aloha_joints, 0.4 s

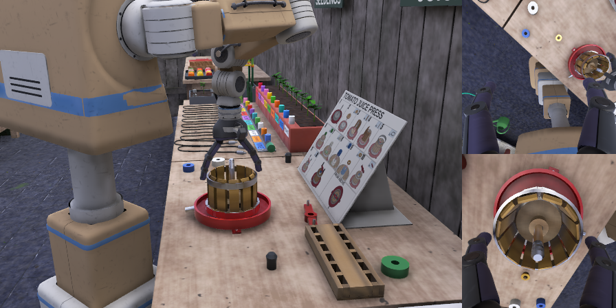R joints 95 19 -116 115 -66 -6 34, 310 -170 124, 0 0 -100, -86 51 0, 126, tips 0 -79 143, 0 78 144. L joints 142 -1 -124 81 -65 56 -102, 397 105 421, 0 0 -100, 0 -100 0, 126, tips 0 75 146, 0 -74 147. Torso joints 591. Base. Camera -531 -883 533, 73 61 -31, 64 -77 -2
[2.472, -0.015, -2.169, 1.417, -1.135, 0.971, -1.772, 1.00, 0.000, 0.075, 0.146, 0.000, -0.074, 0.147, 1.658, 0.329, -2.029, 2.007, -1.145, -0.111, 0.595, 1.00, 0.000, -0.079, 0.143, 0.000, 0.078, 0.144, 0.591, 0.000, 0.000, 0.000]

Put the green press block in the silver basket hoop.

[2.469, -0.014, -2.167, 1.420, -1.134, 0.966, -1.769, 1.00, 0.000, 0.075, 0.146, 0.000, -0.074, 0.147, 1.766, 0.444, -1.989, 2.124, -1.196, -0.032, 0.761, 0.85, 0.000, -0.066, 0.146, 0.000, 0.057, 0.147, 0.593, 0.000, 0.000, 0.000]
